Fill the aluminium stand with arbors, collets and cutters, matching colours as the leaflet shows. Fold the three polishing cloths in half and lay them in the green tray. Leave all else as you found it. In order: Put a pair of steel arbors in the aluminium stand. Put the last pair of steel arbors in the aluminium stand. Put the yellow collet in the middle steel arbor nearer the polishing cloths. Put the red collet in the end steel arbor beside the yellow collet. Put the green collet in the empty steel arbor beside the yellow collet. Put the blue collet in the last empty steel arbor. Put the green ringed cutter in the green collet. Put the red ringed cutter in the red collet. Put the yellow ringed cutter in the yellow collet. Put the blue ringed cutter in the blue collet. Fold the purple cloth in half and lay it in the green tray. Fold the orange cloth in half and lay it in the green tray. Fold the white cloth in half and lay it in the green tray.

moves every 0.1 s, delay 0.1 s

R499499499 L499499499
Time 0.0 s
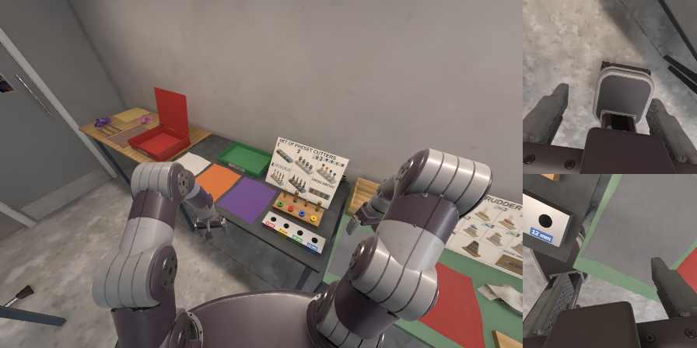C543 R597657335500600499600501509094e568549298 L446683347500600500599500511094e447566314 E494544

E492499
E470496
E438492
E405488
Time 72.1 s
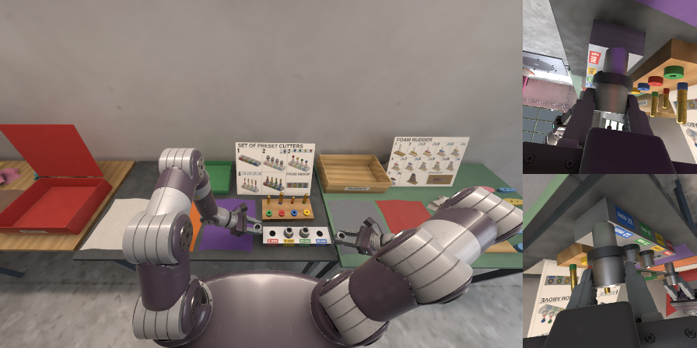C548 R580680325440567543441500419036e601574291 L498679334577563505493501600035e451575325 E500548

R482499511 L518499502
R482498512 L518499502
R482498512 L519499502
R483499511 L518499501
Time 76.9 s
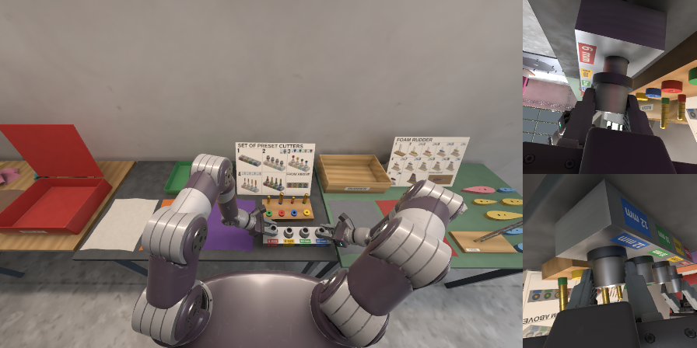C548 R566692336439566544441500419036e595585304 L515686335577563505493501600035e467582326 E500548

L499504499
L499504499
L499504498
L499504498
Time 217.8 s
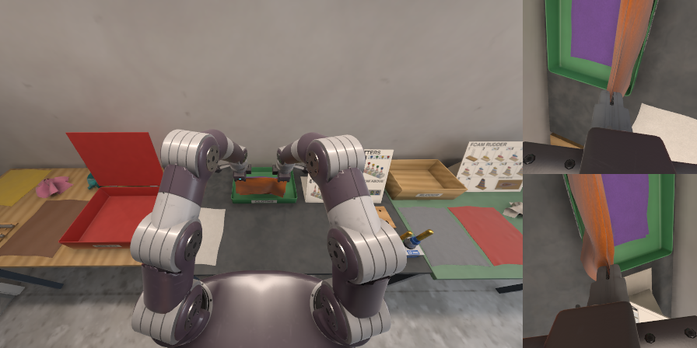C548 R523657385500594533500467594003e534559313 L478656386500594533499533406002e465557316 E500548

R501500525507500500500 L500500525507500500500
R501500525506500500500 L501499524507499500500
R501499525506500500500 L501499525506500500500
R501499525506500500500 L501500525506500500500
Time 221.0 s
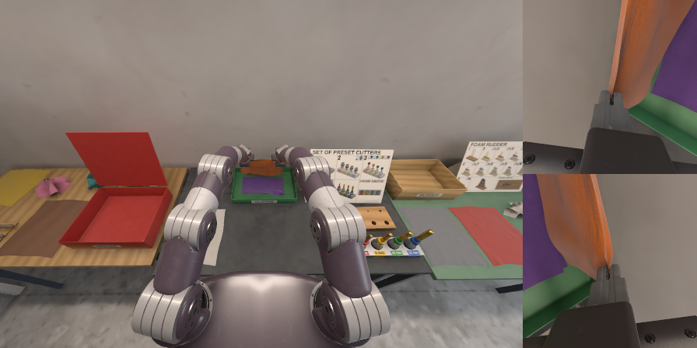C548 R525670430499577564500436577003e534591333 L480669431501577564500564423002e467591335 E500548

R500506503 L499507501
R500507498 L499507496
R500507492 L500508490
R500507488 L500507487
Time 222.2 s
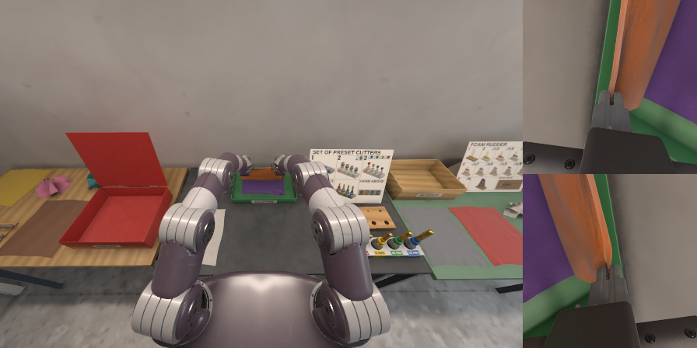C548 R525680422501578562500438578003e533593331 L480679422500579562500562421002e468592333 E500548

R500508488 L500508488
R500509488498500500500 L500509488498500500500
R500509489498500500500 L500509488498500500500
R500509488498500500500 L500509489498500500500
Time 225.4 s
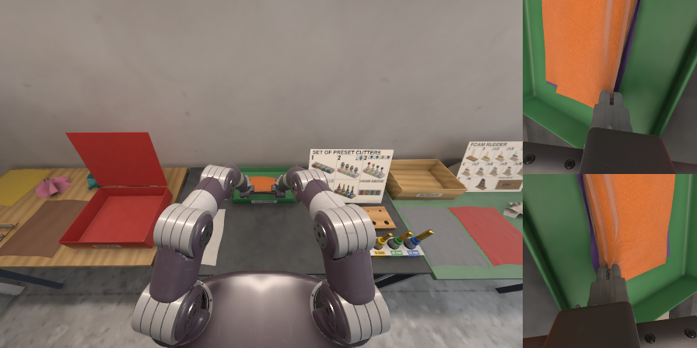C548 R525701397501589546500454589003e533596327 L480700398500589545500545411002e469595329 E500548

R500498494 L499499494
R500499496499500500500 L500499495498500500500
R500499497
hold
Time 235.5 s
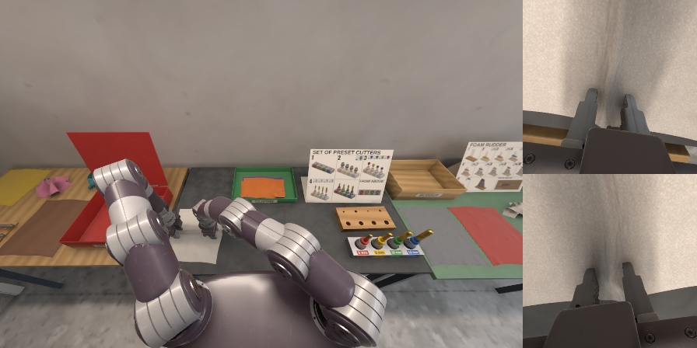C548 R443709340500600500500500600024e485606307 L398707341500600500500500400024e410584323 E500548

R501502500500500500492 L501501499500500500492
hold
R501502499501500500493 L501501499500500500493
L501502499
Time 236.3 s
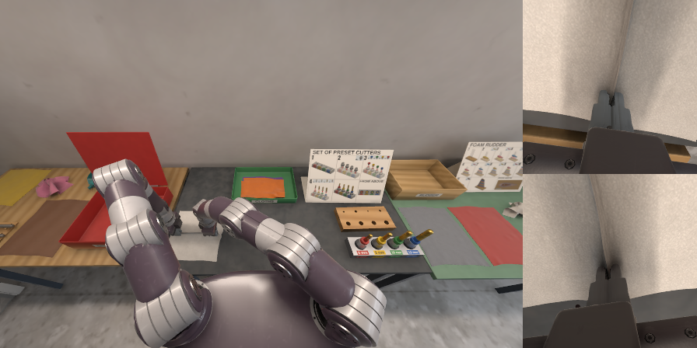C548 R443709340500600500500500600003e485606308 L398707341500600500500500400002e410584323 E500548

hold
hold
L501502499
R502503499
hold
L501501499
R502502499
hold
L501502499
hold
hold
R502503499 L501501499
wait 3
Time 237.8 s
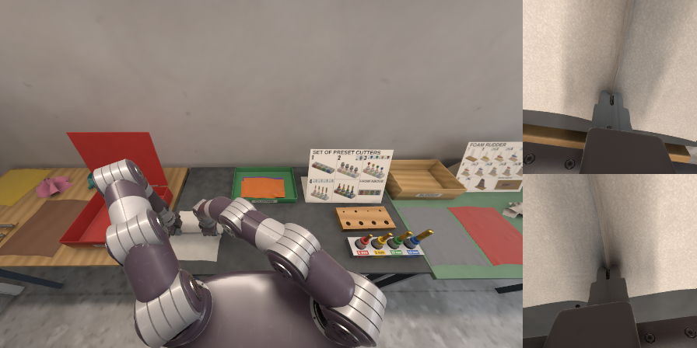C548 R443709340500600500500500600003e485606308 L398707341500600500500500400002e410584323 E500548

R502502499
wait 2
R502495498 L501494499
R502487498 L501486499
R501477499 L500477499
R502472498 L501471498
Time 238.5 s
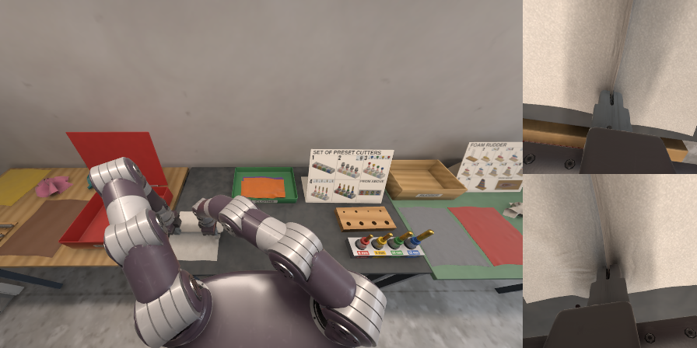C548 R444705339500600500500500600003e486604307 L399704340500600500500500400002e411582322 E500548

R502469498 L501469499
R502470499 L500469500
R501470500 L500470500
R501470499 L500470500
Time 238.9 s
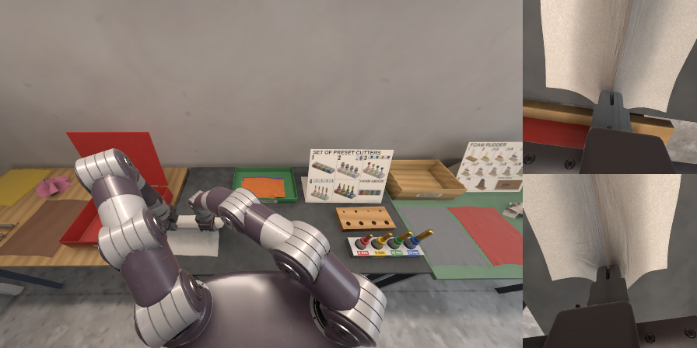C548 R444693340500600500500500600003e487594306 L398691341500600501500501400002e414572318 E500548

R502470499 L500469500
R502470499 L500469499
R502471499 L500469499
R502471499 L500470500
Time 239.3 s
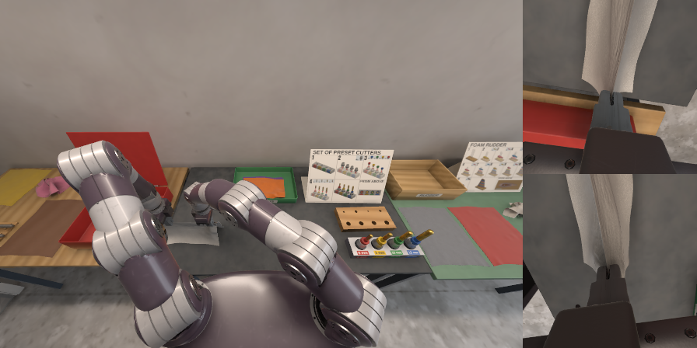C548 R444680340500600500500500600003e489585304 L398679341500600500500500400002e417562313 E500548

R503472500 L502471501
R506473501 L504473502
R510477502 L508476503
R514481504501500500500 L512479505
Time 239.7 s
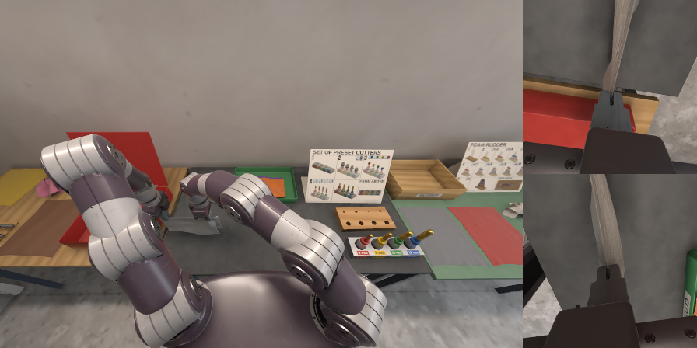C548 R445668340499600500500500600003e492577303 L400667341500600500500500400002e422555307 E500548

R518485507 L517483507502500500500
R522487508502500499500 L521487509
R525490510503500499500 L524490511503500500500
R527492511503500499500 L525492512503499500500
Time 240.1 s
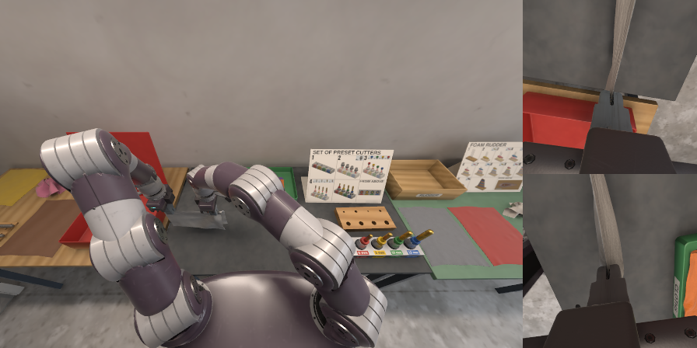C548 R452662344499600503500497600003e497570303 L407661345500600502500502400002e427550305 E500548

R528493511503500499500 L526493511503500500500
R528493511 L527492512503500500500
R528493511502500499500 L527492512503500500500
R528493511503500499500 L527493512503500500500
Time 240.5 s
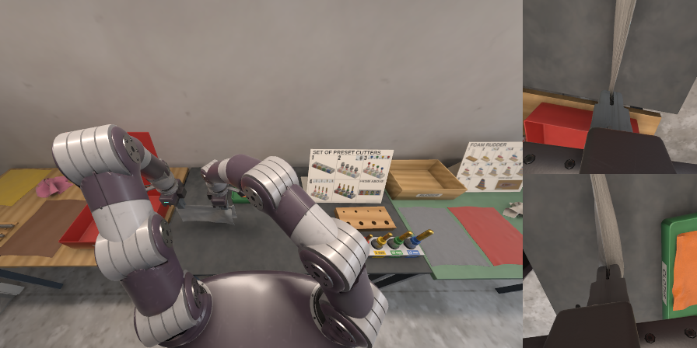C548 R464660349499600506500494600003e504565303 L418658350500600506500506400002e434548305 E500548

R528493511503500499500 L527493512503500500500
R528493511503500499500 L527493512503500499500
R528494512503500500500 L527493512503500499500
R528495512503501499500 L527494513503500500500
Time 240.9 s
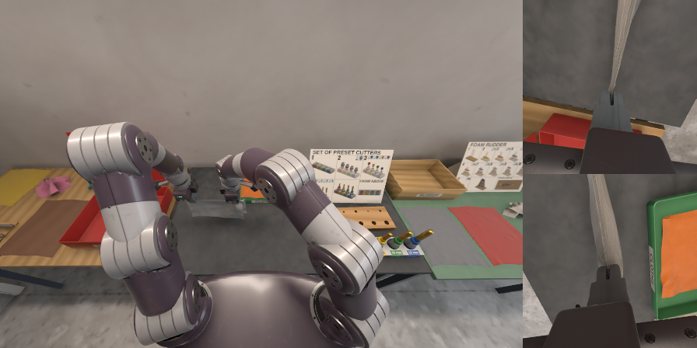C548 R475657354499599510500490599003e510561303 L429656355501600510500510400002e440547305 E500548

R528495513503501499500 L527495514504500500500
R527496514503500499500 L526496514504500500500
R526497515504500499500 L525496515504500500500
R526497515504500499500 L525497516504500500500
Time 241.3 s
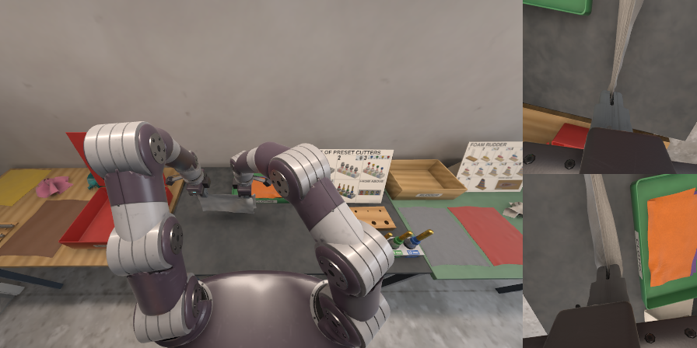C548 R486656360500599514500486599003e516558304 L440654361500599514500514401002e445546306 E500548

R526498516504500500500 L525498517504500500500
R526499516504500500500 L525498517504500500500
R526498516505500499500 L525498517505500500500
R526498516505500499500 L525498516505500500500
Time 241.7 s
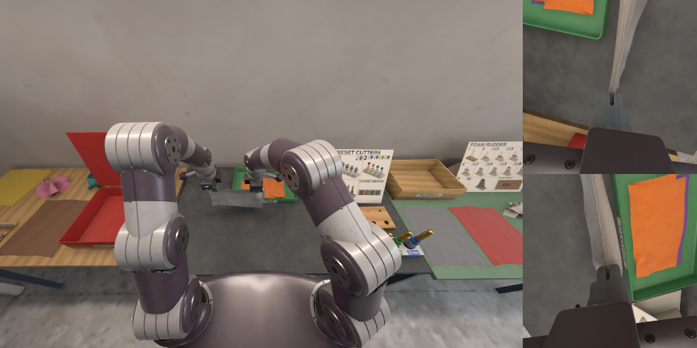C548 R496655367499598519500481598003e522557306 L451653368500598519500519402002e451548308 E500548

R526498516504501499500 L525498516504500500500
R526498516504501499500 L525499517504500500500
R526498516504500500500 L525499517505499500500
R524498517504500500500 L524498517505500500500
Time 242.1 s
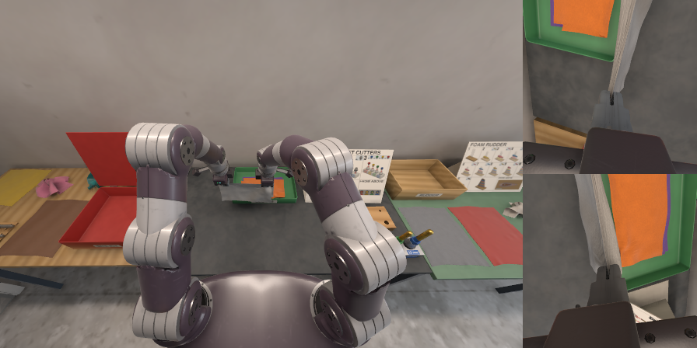C548 R507655374500597525500475597003e527557308 L462653375500597525500525403002e456550311 E500548

R522499518504500499500 L522498518504500500500
R520499520505500499500 L519499521504500500500
R517499523506500500500 L515500523506500500500
R513499525507501500500 L512500524507500500500
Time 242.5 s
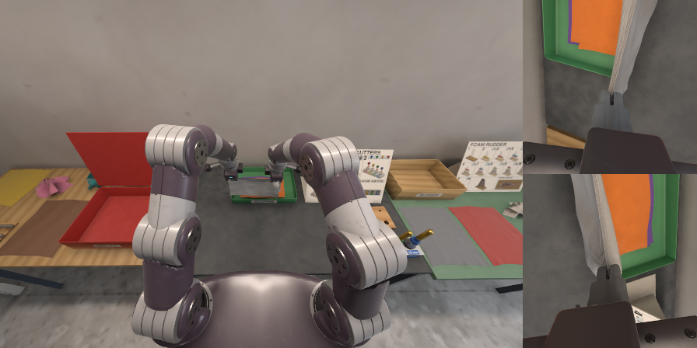C548 R516655382499595531500469595003e531558310 L471653384501595530500530405002e460553314 E500548

R510500527507501499500 L509500526507500500500
R508500528507500499500 L507501528507500501500
R507501529507500500500 L506502530507499501500
R506501530508500500500 L505502530508499500500
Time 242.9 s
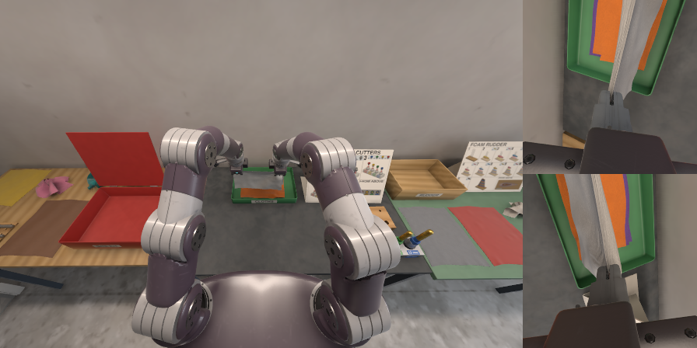C548 R520655394500592539500461592003e533562315 L475654395500592539500539408002e463558318 E500548

R506500530508500500500 L505501530508500500500
R506500530508500500500 L504500530508500500500
R506501530508501500500 L504501529507500500500
R506502529507501500500 L504502529507500500500
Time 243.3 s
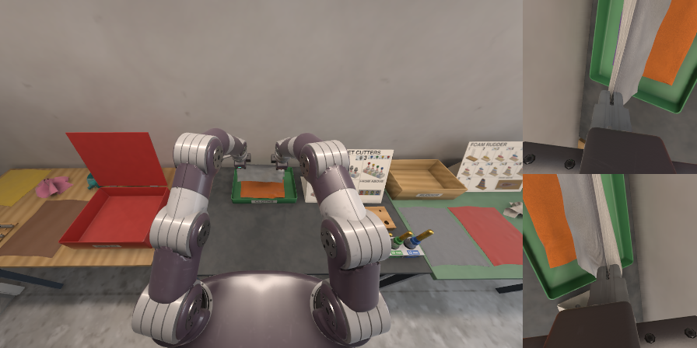C548 R523656407499588548500452588003e534567320 L477654408501588548500548412002e465564324 E500548

R505503528507500500500 L503505528508500501500
R504506527508500500500 L502508526508499501500
R502511524507500499500 L501511524507499500500
R501514522507500499500 L500514522506500500500
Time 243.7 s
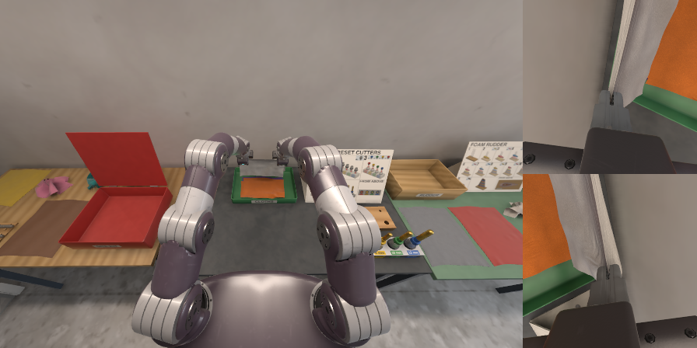C548 R525659419499583556500444583003e535575326 L479657420500583556500556417002e466573329 E500548

R501516522507501500500 L499518521506500500500
R500518520506501500500 L499519520506500500500
R500515515505500500500 L498515515505499500500
R500509509504500500500 L498510509504499501500
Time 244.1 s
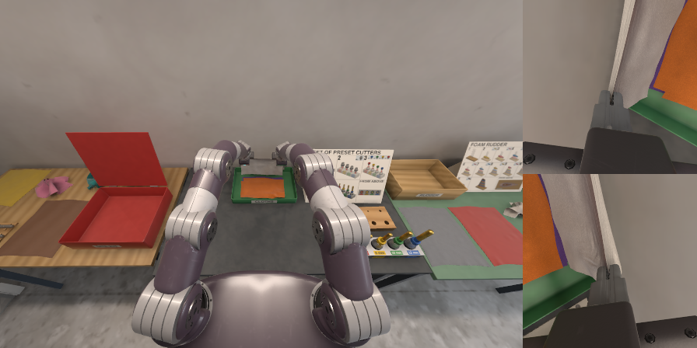C548 R525667428500579562500438579003e534586331 L480665429501579562500562421002e467584334 E500548

R500503504 L498504503
hold
hold
hold
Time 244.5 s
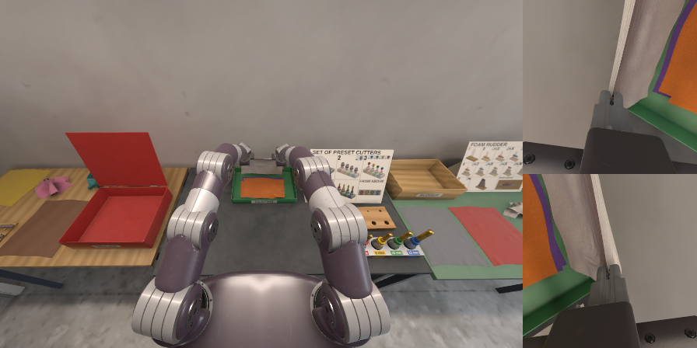C548 R525669430500577564500436577003e534590333 L480667431500577564500564423002e467588335 E500548

hold
hold
hold
R500501500 L498502500
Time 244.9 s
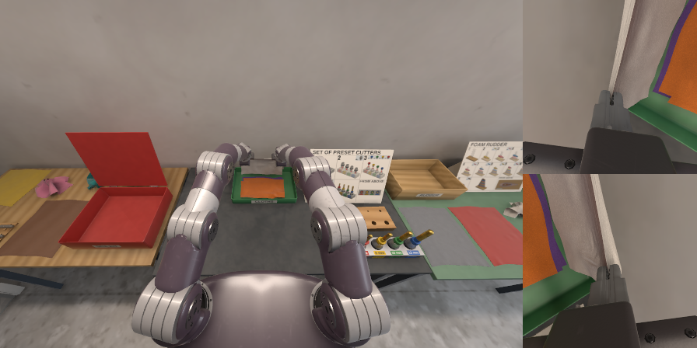C548 R525669430500577564500436577003e534590332 L480667431500577564500564423002e467588335 E500548

R499504502 L498506501501500500500
R499507503501501500500 L498509502
R499509502 L498511502
R499510498501500500500 L498511499
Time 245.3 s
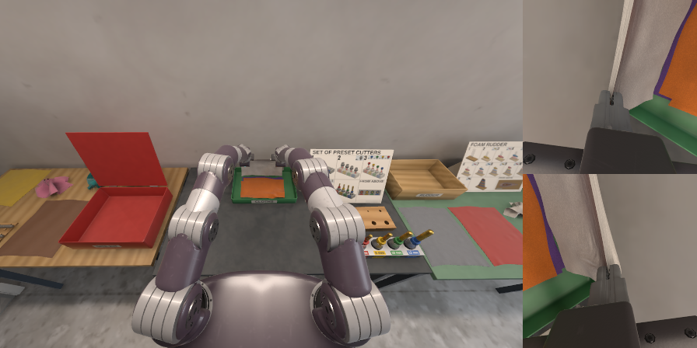C548 R525672431500577564500436577003e534592333 L480670432501577564500564423002e467590336 E500548

R499509494 L498510496
R499507491 L498509492
R499507489 L499509489
R500507488499500500500 L499508487499500500500
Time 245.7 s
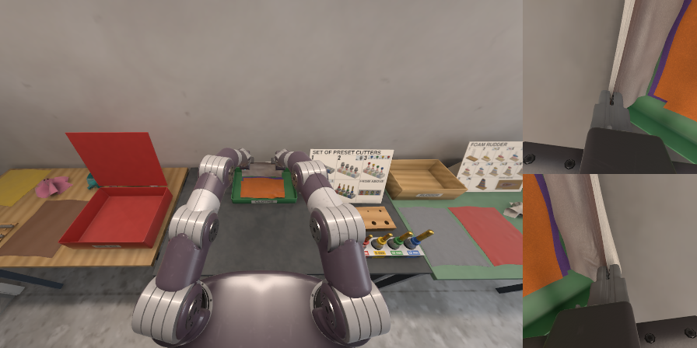C548 R525676429500576564500436576003e534594333 L479674430501576565500565424002e467592336 E500548

R500507487 L499508487
R500507487499501500500 L499508486498500501500
R499507487498501500500 L499508486
R499506487 L499507486498500500500
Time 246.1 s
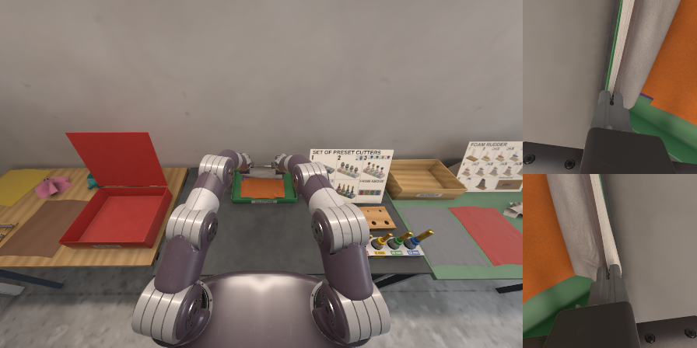C548 R525679424500577563500437577003e534594331 L480678426501578563499563422002e467591335 E500548

R500507487498500500500 L499508485
R500507488 L499508485498499500500
R499508488498500500500 L499508487498499500500
R499508488498500500500 L499509487498500501500
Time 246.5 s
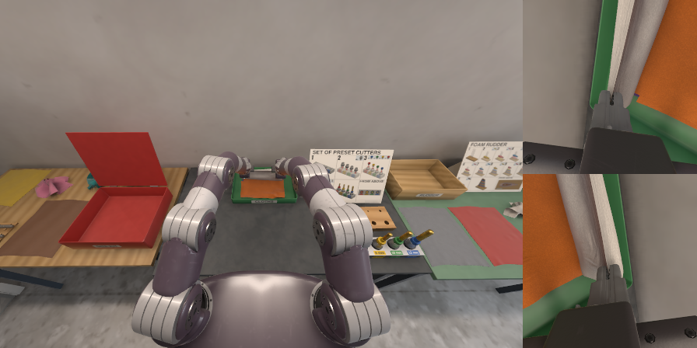C548 R525683419500579561500439579003e534594329 L480681421501579561500561421002e468591334 E500548

R499509488498500500500 L499509487498500501500
R499508488498500500500 L499509487498499500500
R499508488498500500500 L499510487498499500500
R500508488498500500500 L499509488498500500500
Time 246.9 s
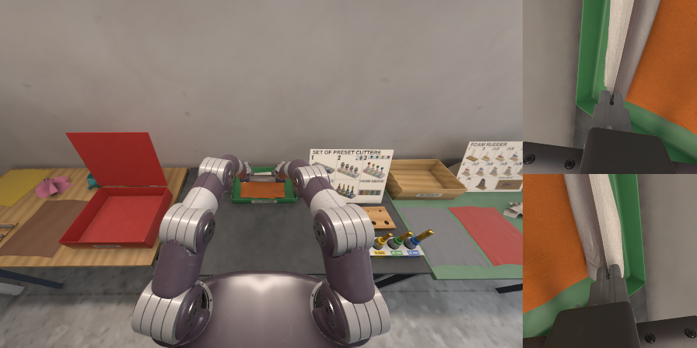C548 R525687415500581559500441581003e534595328 L479685416500581559500559419002e468591333 E500548

R500508489498500500500 L499509487498500500500
R499509488498501500500 L499509487498500500500
R499509488498501500500 L499509487498500500500
R499508489498500499500 L499509487497500501500
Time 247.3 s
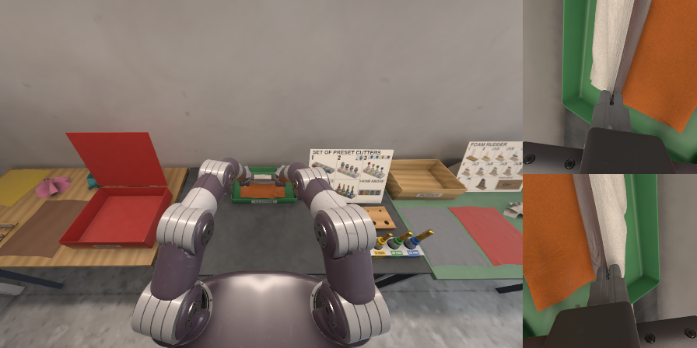C548 R525691410500583556501444583003e534595327 L479689412501583557500557417002e468592332 E500548

R500508488498500499500 L499509488
R500508488498500500500 L499510488498500500500
R500509488498500500500 L499508488498500500500
R500509489498500500500 L499509488498499500500
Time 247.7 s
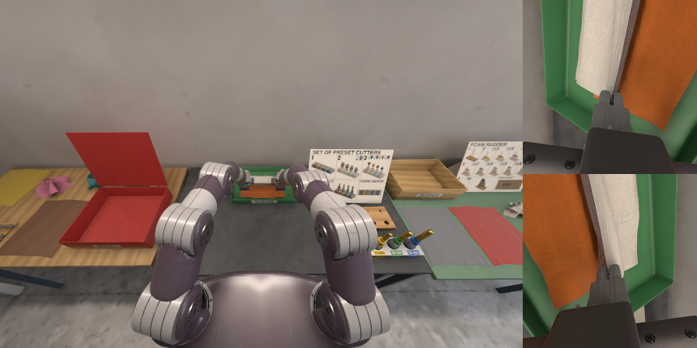C548 R525694406500584554500446584003e533597326 L479693407501584554500554416002e468594331 E500548

R500509488498500500500 L499509488498499500500
R500507488498500500500 L500508488498500500500
R500507489498500500500 L500507487497500500500
R500506488496500500500 L499507486496500500500
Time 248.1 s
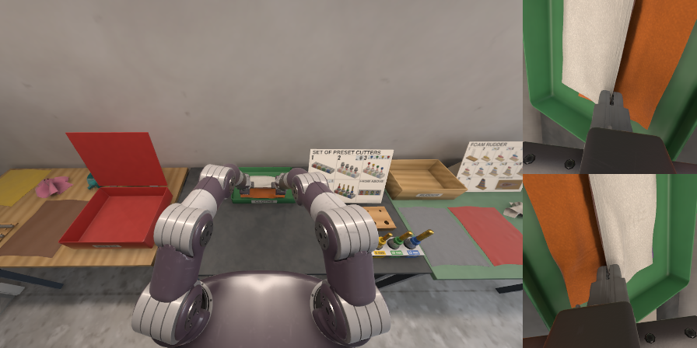C548 R525698402500586551500449586003e533598325 L479697403500586551500551414002e468595330 E500548

R500505486494500500500 L499505487494500500500
R500503489495500500500 L500504489495500500500
R501502492496501500500 L500502491496500500500
hold
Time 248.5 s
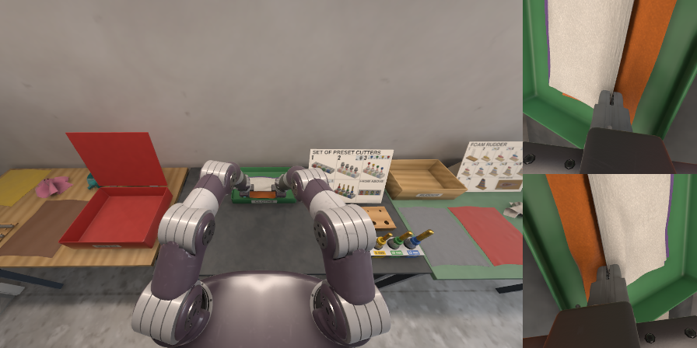C548 R524701397500589545500455589003e533596326 L479700398501589545500545411002e469593332 E500548

L499499497
hold
hold
R500499499500500499517 L499499498500500501517
hold
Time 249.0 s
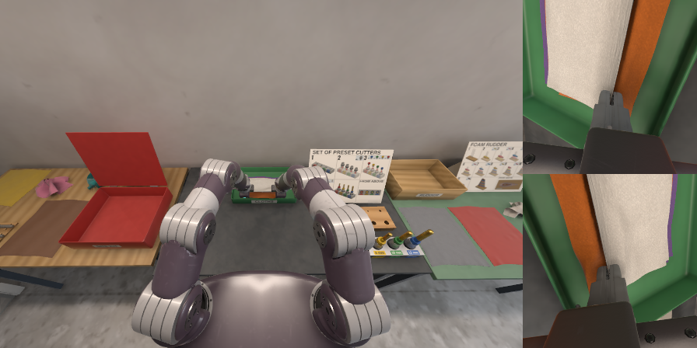C548 R525701397500590544501456590003e533595327 L479700398501590544500544410002e469592333 E500548

hold
hold
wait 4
R500499498
R500496497 L500496497
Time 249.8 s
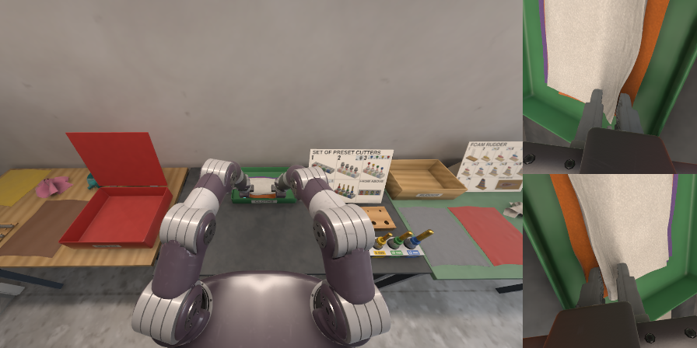C548 R525701397500590544501456590020e532595327 L479700398500590544500544410019e469592332 E500548

R500492495 L500492495
R500488493 L500487493
R500484491 L500484491
R500481489 L501481489
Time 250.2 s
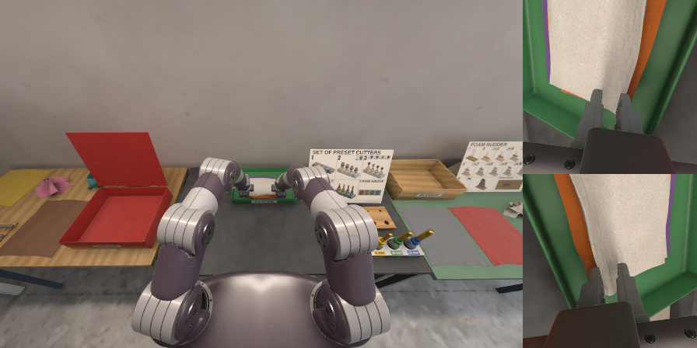C548 R525698395500590544500456590020e533592325 L479697396500590544500544410019e469589331 E500548

R500478488 L500478487
R500476486 L500475487
R499474486 L500474487
R499476487 L500476487500500500500
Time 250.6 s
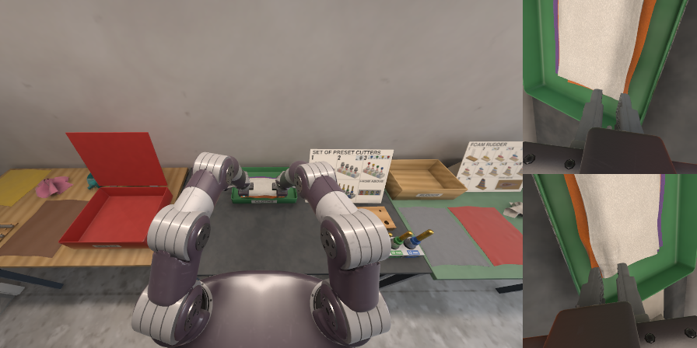C548 R525689391500590544501456590020e533584321 L479688392500590544500544410019e469580327 E500548

R500480488 L500480488
R500487492 L500488492
hold
hold
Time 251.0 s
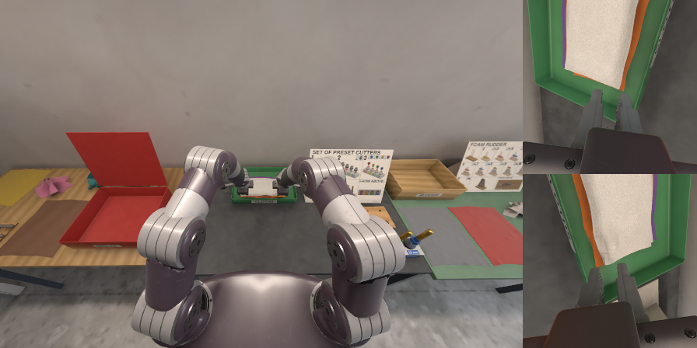C548 R525680387500590544500456590020e534576317 L479679388500590544500544410019e468573323 E500548

hold
hold
hold
R499499498
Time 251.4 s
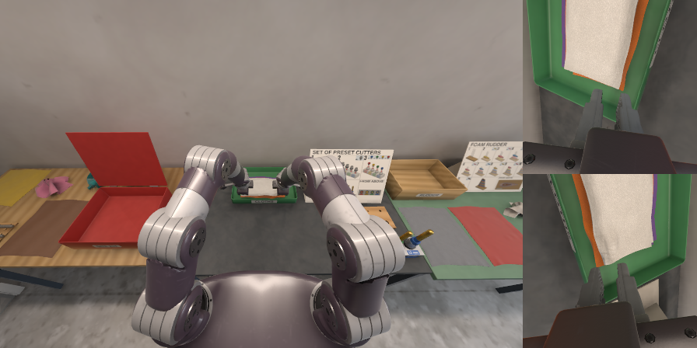C548 R525681387500590544500456590020e533575317 L479680388500590544500544410019e468572323 E500548

R499499498 L499499498
L499499498
hold
hold
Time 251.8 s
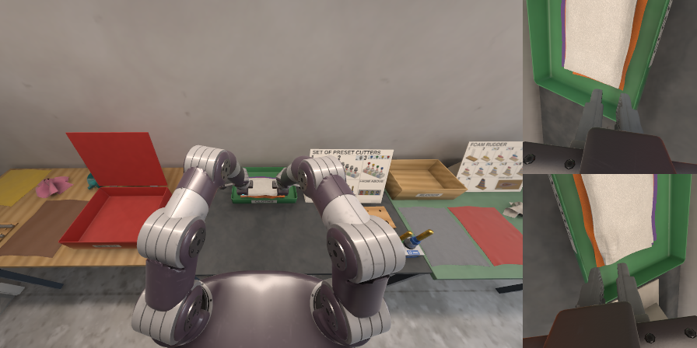C548 R524681386500590544500456590020e533575317 L479680388500590544500544410019e468572323 E500548

R503495491499500500540 L496495490499500500540
R507491483498500500540 L492491482498500500540
R510486475498500500540 L489487474497500500540
R511484470497500500535 L487486469497500500535
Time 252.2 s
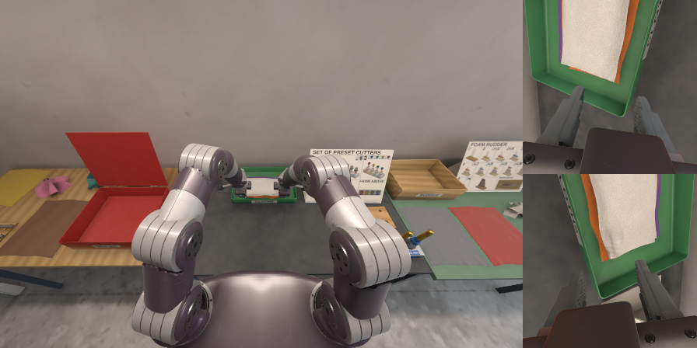C548 R526678382500591542501457591070e534572315 L477677383500591542500542409059e467569320 E500548

R512484468496499500500 L485485467496500500500
R513484469496500500500 L485485467496500500500
R513484469496500500500 L485485467496500500500
R513484469495500500500 L485486467495500500500
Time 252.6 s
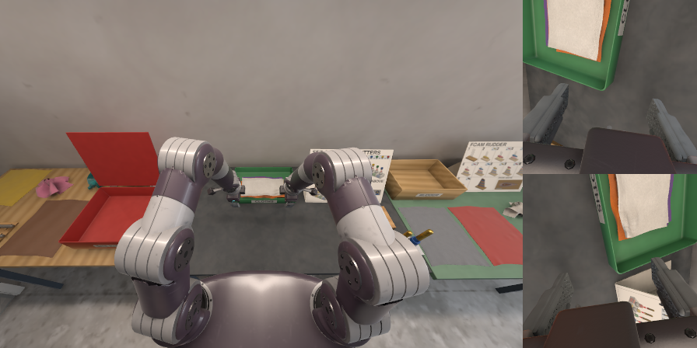C548 R531671369500592538500462592094e538562308 L470671370500592538500538408094e463560314 E500548

R513484468495500500500 L485485467495499500500
R512486470496500500500 L486486468496500500500
R509488476497500500500 L489489474497500500500
R506492483497500500500 L492493482497500500500
